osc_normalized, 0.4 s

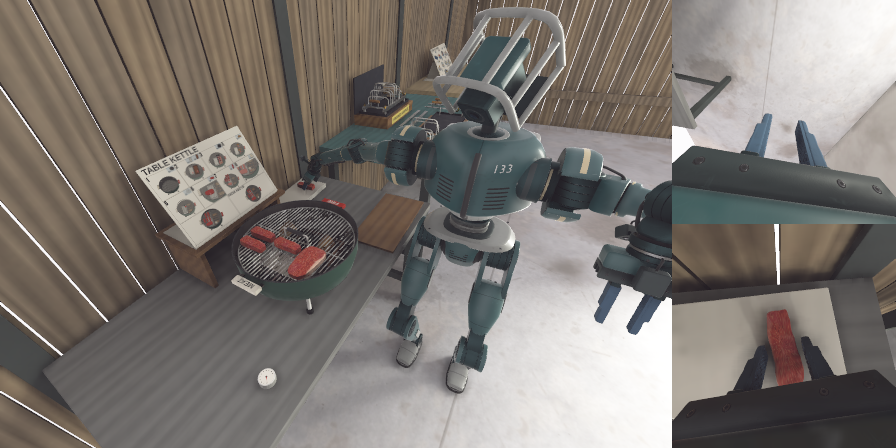R -207 -845 45, -8 -53 -84, -99 -8 15, 48. L 391 304 380, 31 0 -95, 1 100 1, 34. Base. Camera 887 82 856, -65 -45 -61, -52 85 -7

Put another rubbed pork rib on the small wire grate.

[0.000, 0.000, 0.000, 0.000, 0.000, 0.000, 0.26, 0.000, 0.000, 0.000, 0.000, 0.000, 0.000, 0.39, 0.000, 0.000, 0.000]
